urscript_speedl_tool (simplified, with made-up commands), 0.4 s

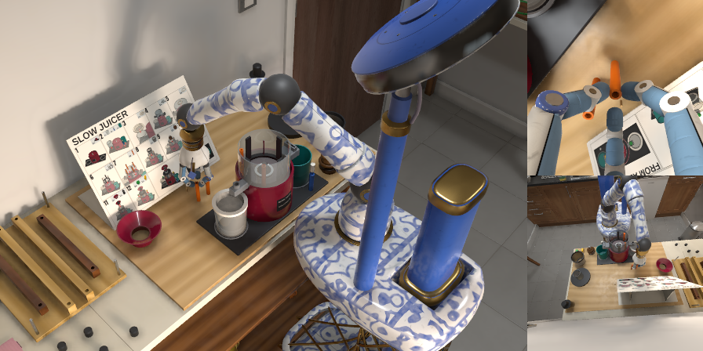R -195 1342 1284, 0 100 0, -87 0 49, 18, tips 0 -14 147, 13 8 147, -19 11 146. Base. Camera 1433, 0 72 70, 100 0 0

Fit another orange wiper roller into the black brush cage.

speedl(in_tool([-0.001, -0.002, -0.003, 0.00, 0.00, 0.00]), a=5)
rq_move(252)
set_thumb([0.000, 0.007, -0.006])
set_index([-0.006, -0.009, -0.002])
set_middle([0.000, 0.000, 0.000])
set_base([0.000, 0.000, 0.000])
